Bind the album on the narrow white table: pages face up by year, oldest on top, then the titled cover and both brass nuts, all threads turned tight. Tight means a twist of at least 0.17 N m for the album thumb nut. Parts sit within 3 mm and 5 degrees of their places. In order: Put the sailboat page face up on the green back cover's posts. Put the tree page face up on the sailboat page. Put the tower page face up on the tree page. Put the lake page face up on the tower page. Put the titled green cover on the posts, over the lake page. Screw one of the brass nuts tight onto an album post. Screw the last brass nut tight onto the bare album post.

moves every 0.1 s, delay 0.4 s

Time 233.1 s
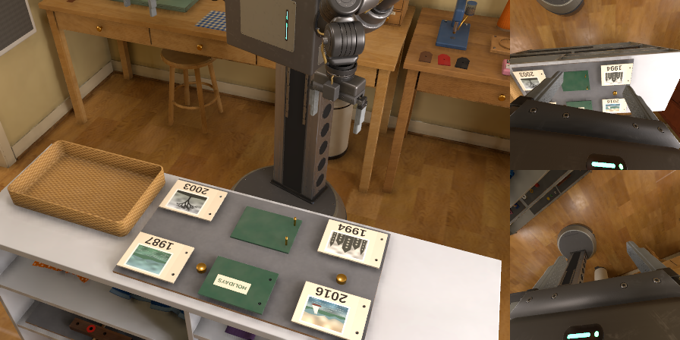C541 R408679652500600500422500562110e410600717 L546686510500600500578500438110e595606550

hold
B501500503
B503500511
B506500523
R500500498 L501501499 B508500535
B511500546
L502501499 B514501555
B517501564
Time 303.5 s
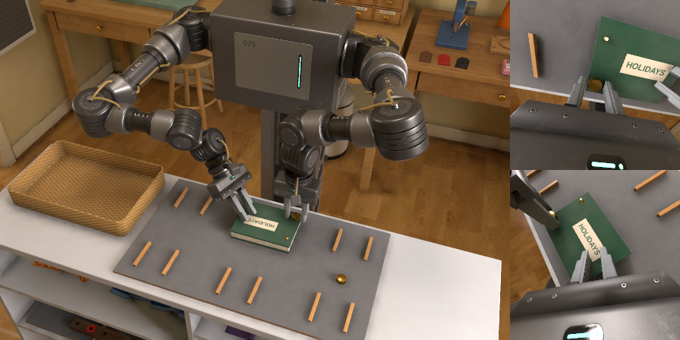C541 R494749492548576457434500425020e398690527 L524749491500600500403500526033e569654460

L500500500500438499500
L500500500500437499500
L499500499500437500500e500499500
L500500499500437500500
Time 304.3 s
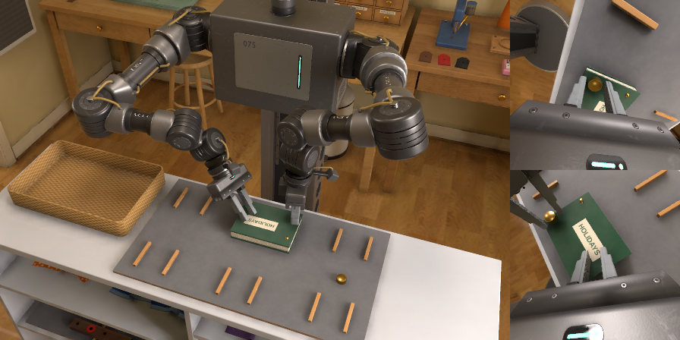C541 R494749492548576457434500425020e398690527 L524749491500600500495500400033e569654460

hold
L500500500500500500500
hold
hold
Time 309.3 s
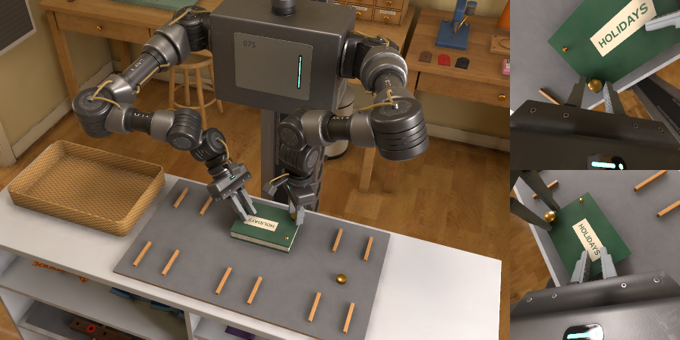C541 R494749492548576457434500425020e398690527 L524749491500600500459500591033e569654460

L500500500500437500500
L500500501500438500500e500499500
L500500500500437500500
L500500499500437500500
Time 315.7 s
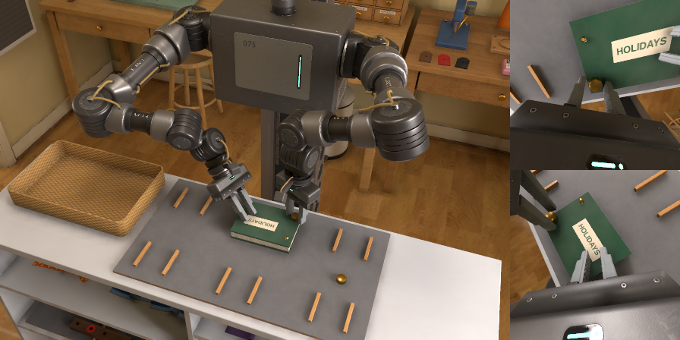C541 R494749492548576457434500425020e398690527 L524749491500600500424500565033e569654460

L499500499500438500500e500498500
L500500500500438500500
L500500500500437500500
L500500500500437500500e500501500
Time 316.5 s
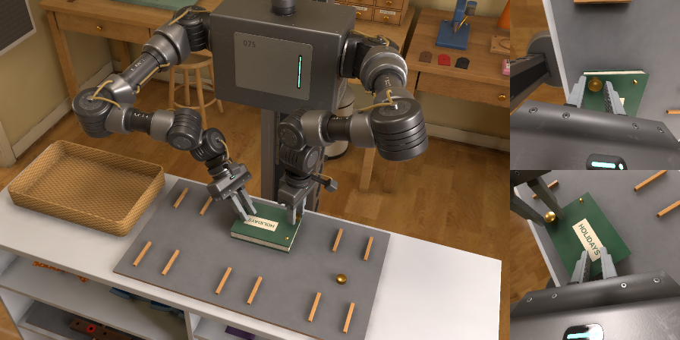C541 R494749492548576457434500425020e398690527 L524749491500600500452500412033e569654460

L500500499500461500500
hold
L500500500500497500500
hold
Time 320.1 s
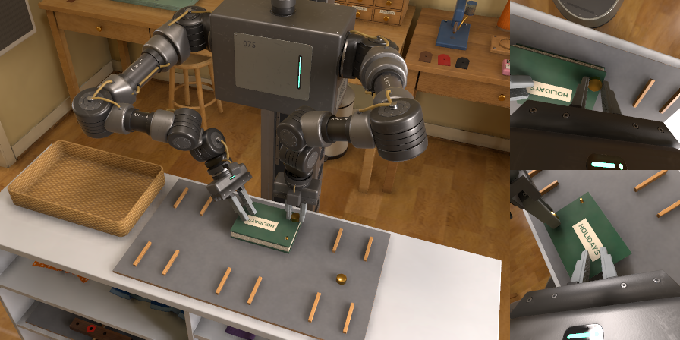C541 R494749492548576457434500425020e398690527 L524750491500600500592500462024e569654460

L500500500500475500509
L500500500500453500500e500498500
L500500500500440500500
L500500500500438500500
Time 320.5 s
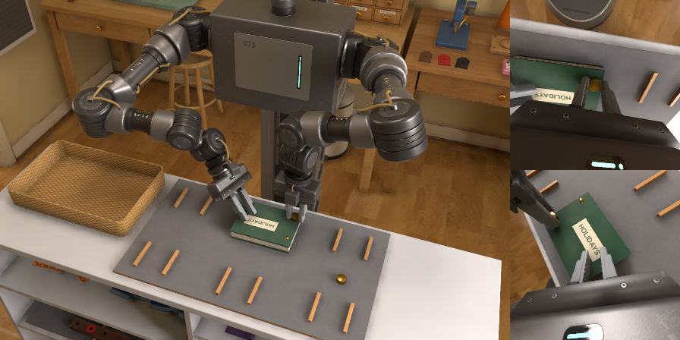C541 R494749492548576457434500425020e398690527 L524750491500600500590500457024e569654460

L500500500500436500500e500500500
L500500500500437500500
L500500500500437500500
L500500500500437500500e502499499
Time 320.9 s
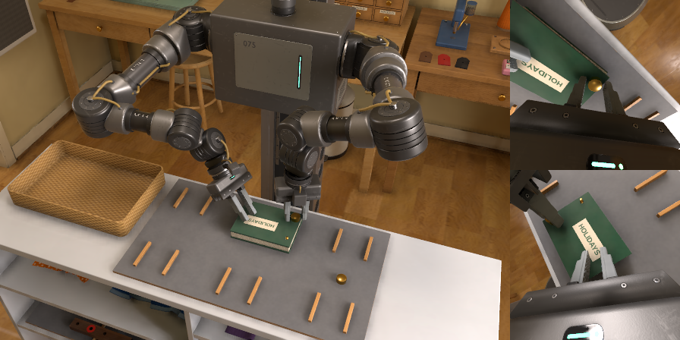C541 R494749492548576457434500425020e398690527 L524750491500600500598500520033e568654460

L500500499500437500500
L500500499500438500500
L500500500500437500500e499499501
L500500500500437500500
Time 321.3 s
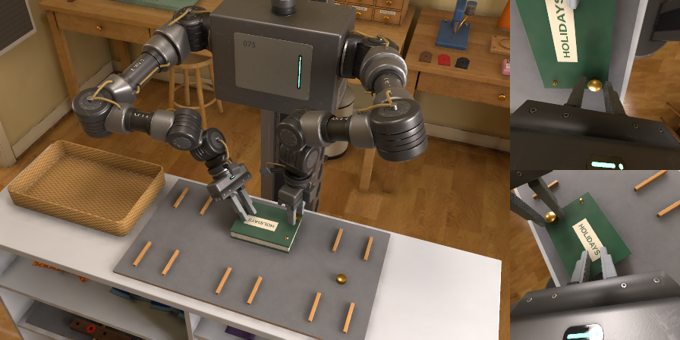C541 R494749492548576457434500425020e398690527 L524749491500600500545500589033e569655460

L500500500500437500500
L500500500500437500500e500499500
L500500500500437500500
L500500499500436499500
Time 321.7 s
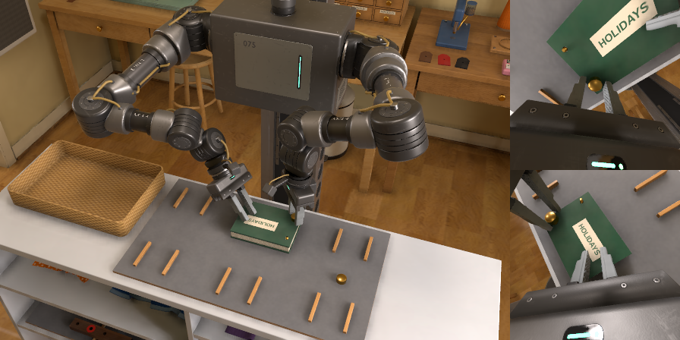C541 R494749492548576457434500425020e398690527 L524749491500600500460500591033e569654460

L500500499500437499500
L500500500500437500500e500499500
L500501500500437500500
L500500500500436500500
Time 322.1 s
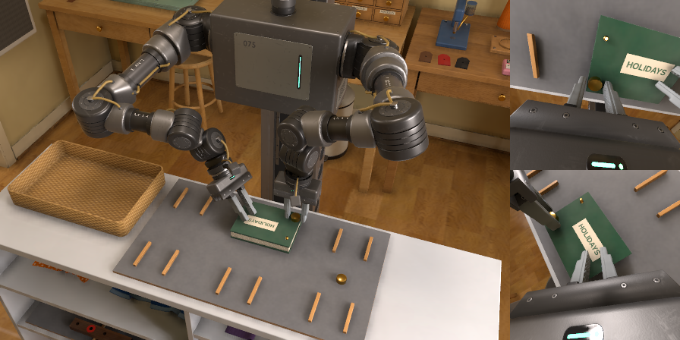C541 R494749492548576457434500425020e398690527 L524749491500600500404500526033e569654460

L500500500500437500500e500499500
L500500500500438500500
L500500500500438500500
L499500500500438500500e499499500
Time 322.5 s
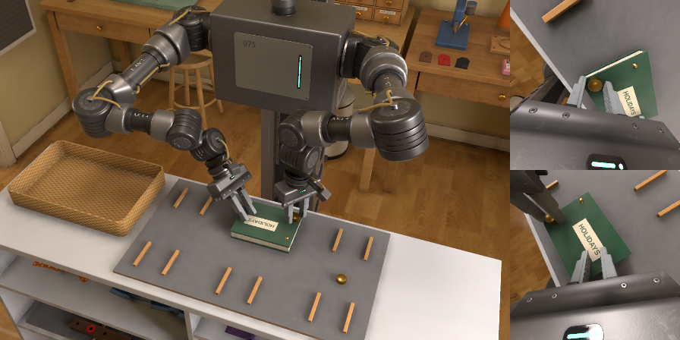C541 R494749492548576457434500425020e398690527 L524750491500600500419500441033e569654460

L500500499500436500500
L500500499500441500500
L500500500500461500500
hold
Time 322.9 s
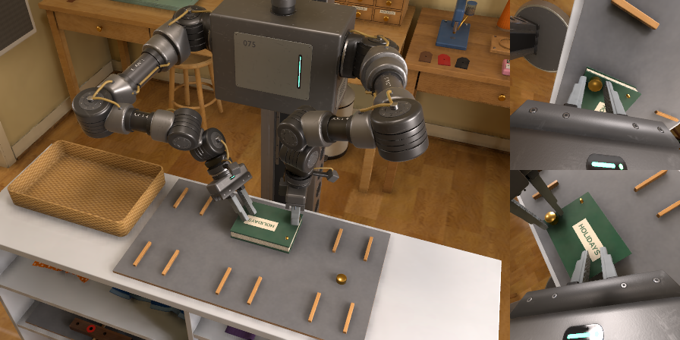C541 R494749492548576457434500425020e398690527 L524749491500600500494500400033e569654460

hold
L500501499501500500500
hold
hold
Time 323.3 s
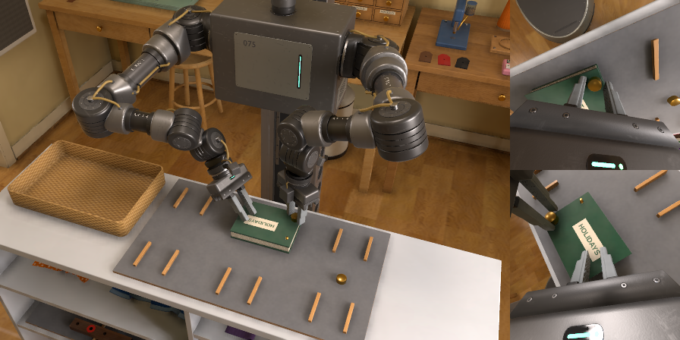C541 R494749492548576457434500425020e398690527 L524749491500600500558500418033e569654460

L500500500500525500480
L500500500500549500500e498497501
L500500500500562500500
L500500500500563500500
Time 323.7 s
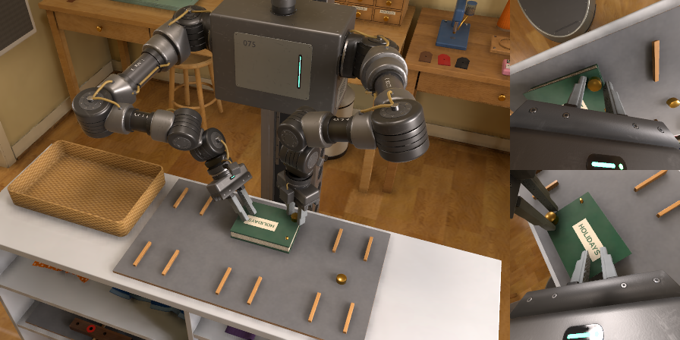C541 R494749492548576457434500425020e398690527 L524750491500600500558501419033e569655460

L500500500500564500500
L500500500500563500500e497498501
L500500500500562500500
L500500500500563500500
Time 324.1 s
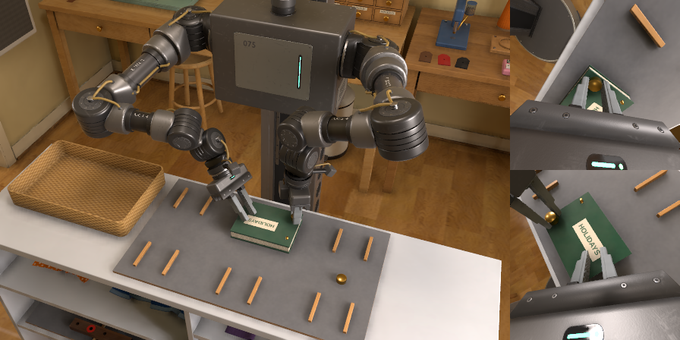C541 R494749492548576457434500425020e398690527 L524750491500600501497501400024e569654460

L500500500500563501500
L500500500500563501500e500499501
L500500500500563500500
L500500500500562500500
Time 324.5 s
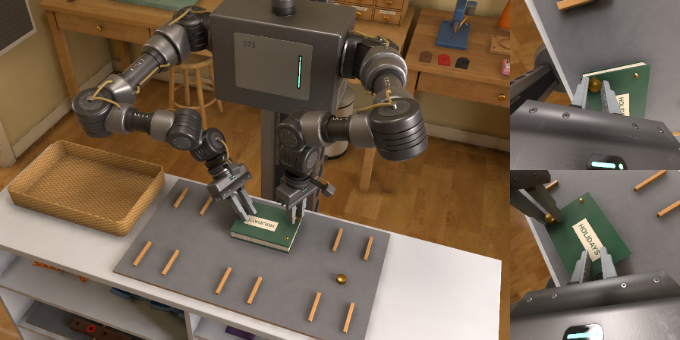C541 R494749492548576457434500425020e398690527 L524750491500600500420501440024e568654460

L500500500500562500500
L500500500500563500500e499499500
L500500500500563500500
L500500500500563500500
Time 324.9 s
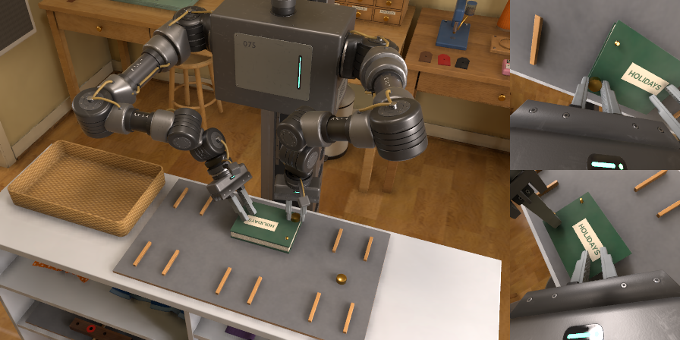C541 R494749492548576457434500425020e398690527 L524750491500600500403500524024e568654460

L500500500501562500500e501499500
L500500500501563500500
L500500500500563500500
L500500500500563500500
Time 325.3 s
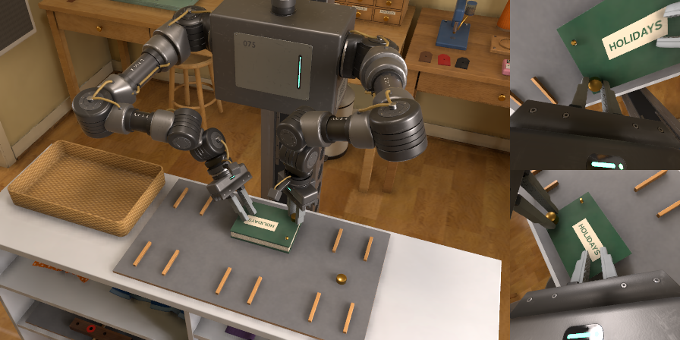C541 R494749492548576457434500425020e398690527 L524750491500600500457500590024e568654460

L500500500500563500500e500498500
L500500500501562500500
L500500500501563500500
L500500500500563500500e500499500
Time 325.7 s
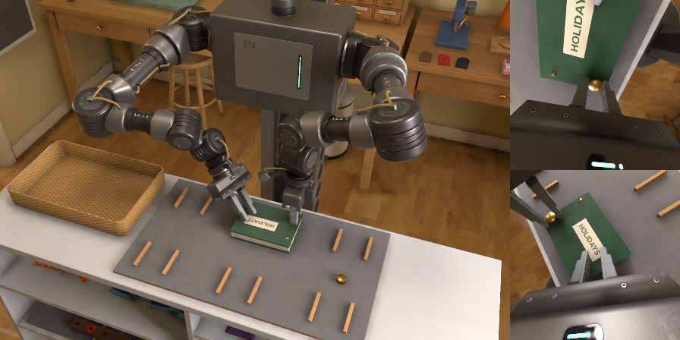C541 R494749492548576457434500425020e398690527 L524750491500600500544500590024e568654460

L500500500500563500500
L500500500500559500500
L500500500500538500500
hold
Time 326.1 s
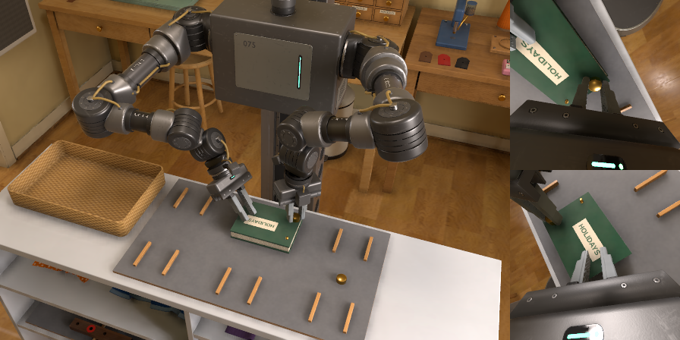C541 R494749492548576457434500425020e398690527 L524750491500600500597500523022e569655460

L500500500500503500500
hold
L500500500500497500511
L500500500500477500500
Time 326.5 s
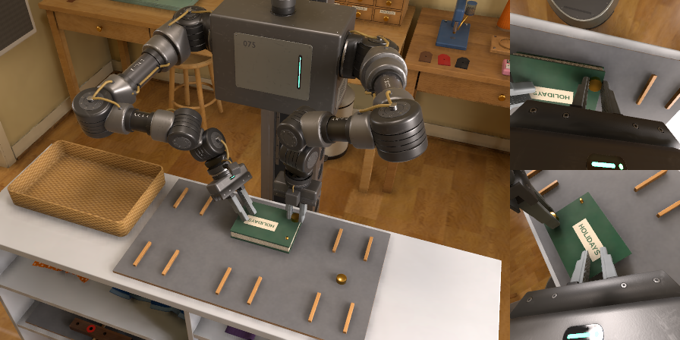C541 R494749492548576457434500425020e398690527 L524750491500600500591500458022e569655460

L500500500500454500500e500497500
L500500500500441500500
L500500499500439500500
L500500499500439500500
L500500500500440500500e500498500
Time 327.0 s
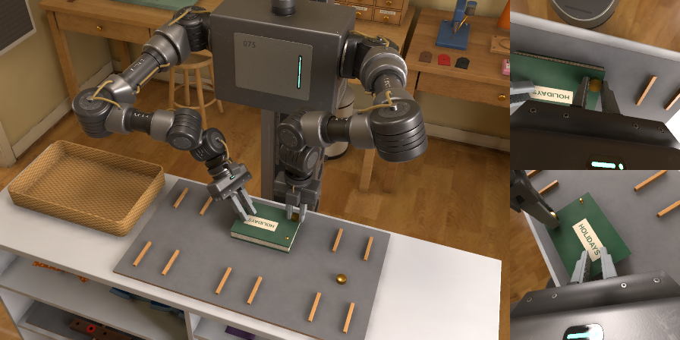C541 R494749492548576457434500425020e398690527 L524750491500600500595500469025e569655460

L500500500500439500500
L500500500500439500500
L500500500500439500500
L500500500500440500500e498498501
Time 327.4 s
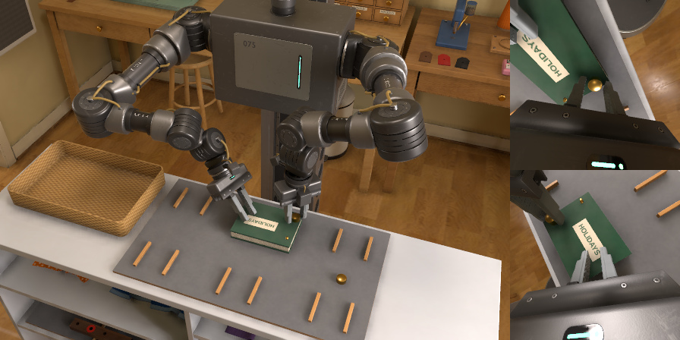C541 R494749492548576457434500425020e398690527 L524750491500600500587500550033e569655460

L500500500500439500500
L499500499500439500500
L500500499500439500500
L500500499500439500500e499499501
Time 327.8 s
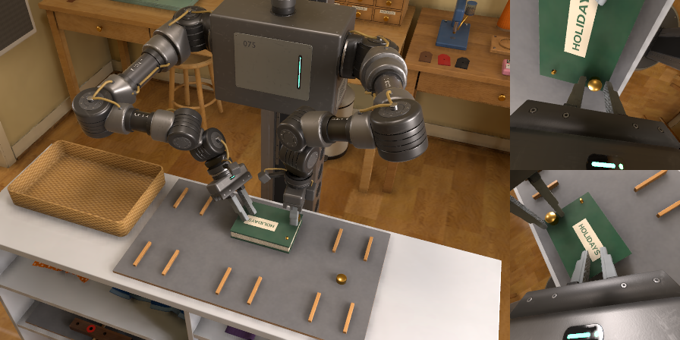C541 R494749492548576457434500425020e398690527 L524750491500600500529500596033e569655460

L500500500500440500500
L500500500500439500500
L500500500500439500500
L500501500500439499500e499499499
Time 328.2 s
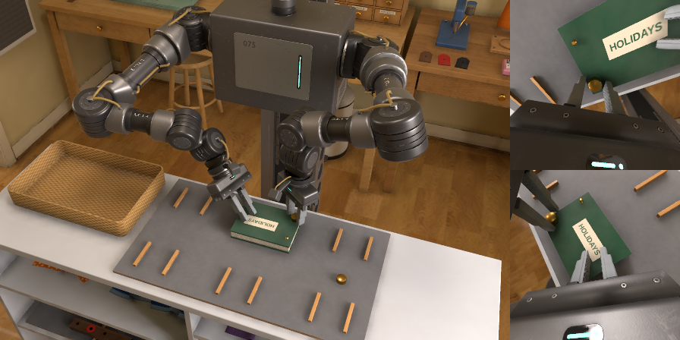C541 R494749492548576457434500425020e398690527 L524750491500600500438500578033e569655460

L500501500500439499500
L500500500500439500500
L500500500500439500500e499499501
L500500499500443500500
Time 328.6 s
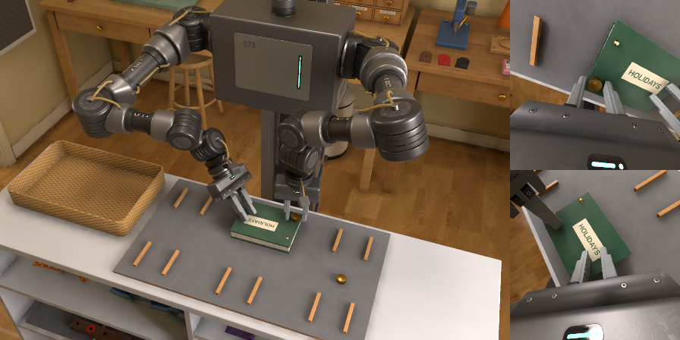C541 R494749492548576457434500425020e398690527 L524750491500600500400500505033e569655460

L499500499500463500500
L500500500500485500500
L500500500
hold
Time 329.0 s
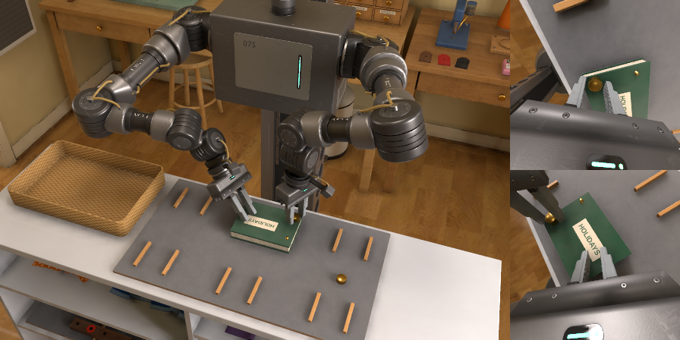C541 R494749492548576457434500425020e398690527 L524750491500600500431500427033e569655460

L500500500500504500479
L500500500500524500500
L500500500500546500500
L500500499500558500500e500498500
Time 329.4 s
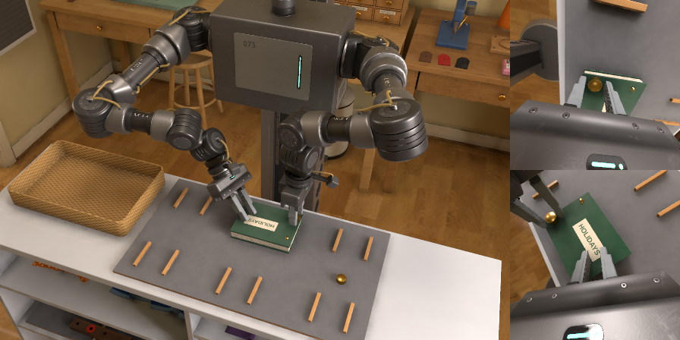C541 R494749492548576457434500425020e398690527 L524750491500600500459500409033e569654460

L500500500500560500500
L500500500500560500500
L500501500500561500500e500500500
L500501500500561500500
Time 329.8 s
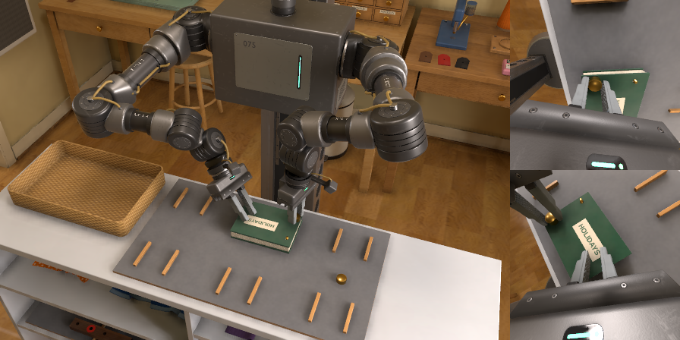C541 R494749492548576457434500425020e398690527 L524750491500600500432500427024e569655460

L500501500501561500500
L500500500501561500500
L500500500500559500500e498498501
L500500500500546500500
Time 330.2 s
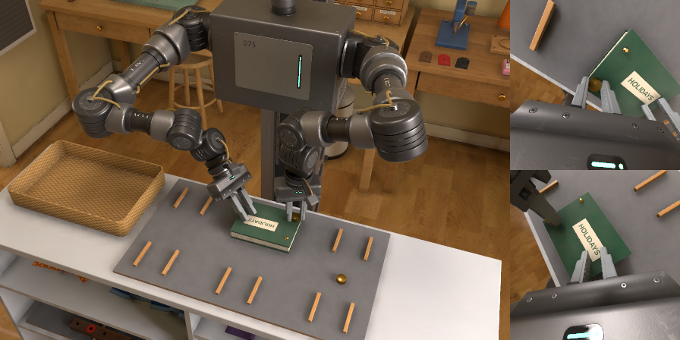C541 R494749492548576457434500425020e398690527 L524750491500600500400500502023e569654460

L500500500500531500500
L500500500500522500500
L500500500500521500500
L500500500500521500500
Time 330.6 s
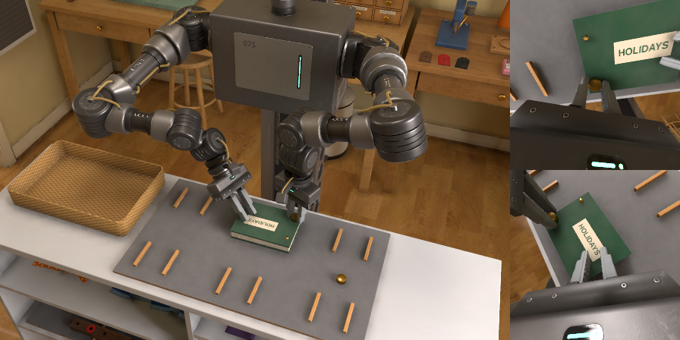C541 R494749492548576457434500425020e398690527 L524750491500600500435500576023e568654460

L500500500500521500500
L500500500500521500500
L500500500500521500500
L500500500501521500500
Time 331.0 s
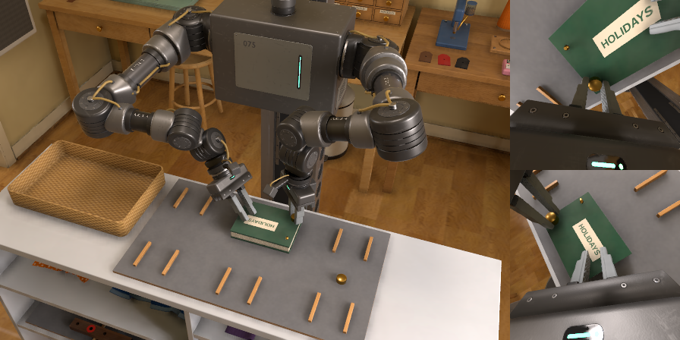C541 R494749492548576457434500425020e398690527 L524750491500600500468500595023e568654460

L500500500501521500500e501499500
L500501500500520500500
L500501500500520500500
L500500500500521500500
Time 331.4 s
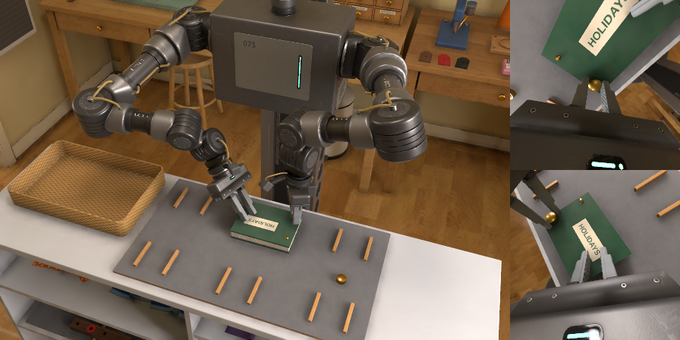C541 R494749492548576457434500425020e398690527 L524750491500600500496500600023e568655460

L500500500500521500500
L500500500500521500500e500498500
L500500500500521500500
L500500500500521500500
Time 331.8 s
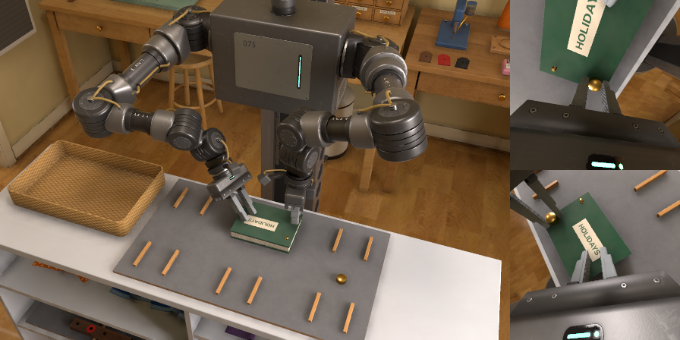C541 R494749492548576457434500425020e398690527 L524750491500600500524500597023e569655460

L500500500501521500500
L500500500501521500500
L500501500500521500500
L500501500500520500500
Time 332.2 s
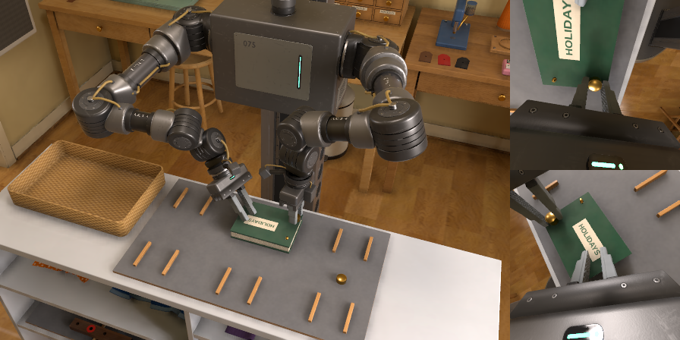C541 R494749492548576457434500425020e398690527 L524750491500600500551500586024e568654460

L500500500500520500500e500497500
L500500499500520500500
L500500499500523500500
L500500500500535500500
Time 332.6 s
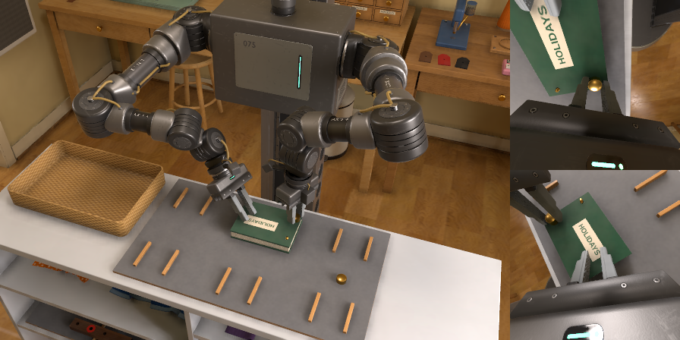C541 R494749492548576457434500425020e398690527 L524750491500600500574500568024e569655460

L500500500500548500500
R500500500500500500500 L500500500500489500500
L500500499
hold
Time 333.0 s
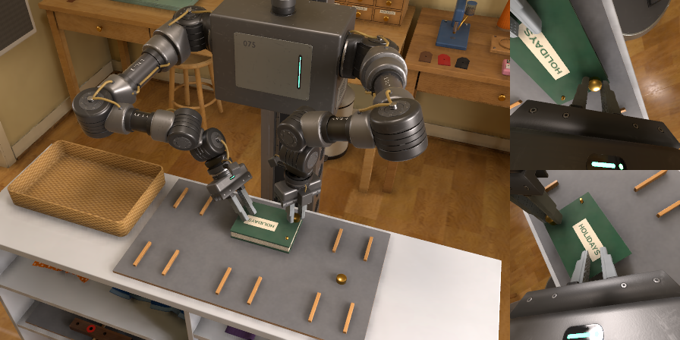C541 R494749492548576457434500425020e398690527 L524750491500600500590500543023e569654460

hold
hold
L500500500500501500518
hold
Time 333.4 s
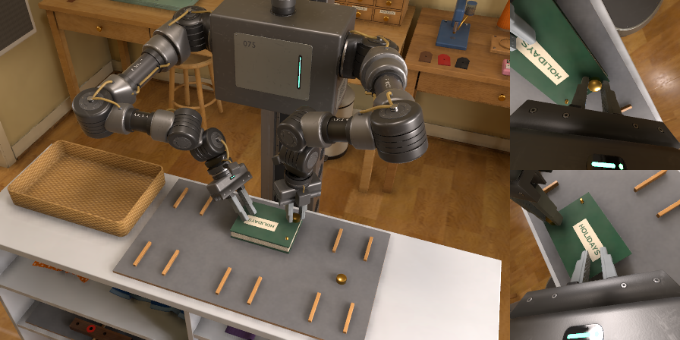C541 R494749492548576457434500425020e398690527 L524750491500600500592500538023e569655460

hold
hold
hold
hold
L500498500500498500500e499494501
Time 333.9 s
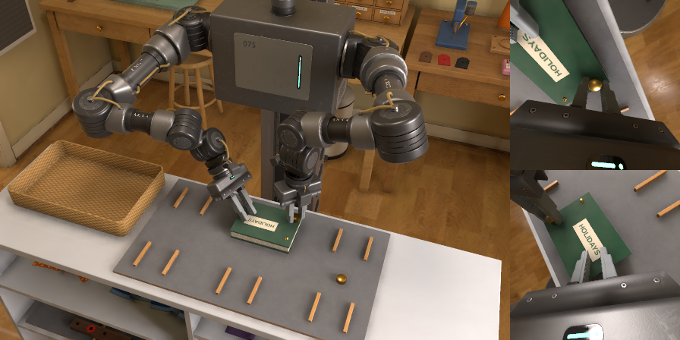C541 R494749492548576457434500425020e398690527 L524750491500600500591500541028e569655460

L501489498500493500500
L503482494500484500500
L508482485500468500500
L513488477500454500500
L516496471500447500500
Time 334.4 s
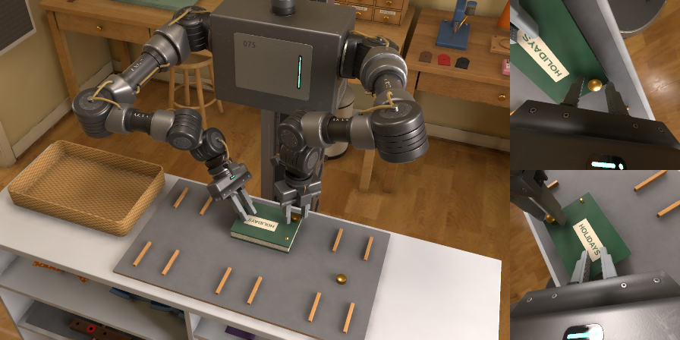C541 R494749492548576457434500425020e398690527 L524749491500600500591500541041e569655460

L517502470500446500500e529502501
L517504469500445500500e526503502
L517504469500445500500
L517504469500445500500
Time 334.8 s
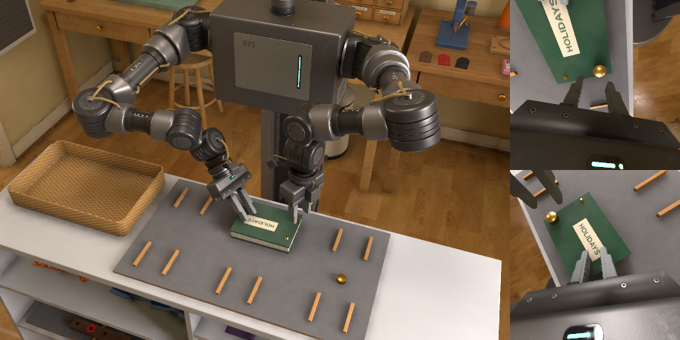C541 R494749492548576457434500425020e398690527 L527743485500600500567500574041e576649461

L517505469500445500500
L517504468500445500500
L517504468499445499500e516506502
L517505469499445499500e511497503
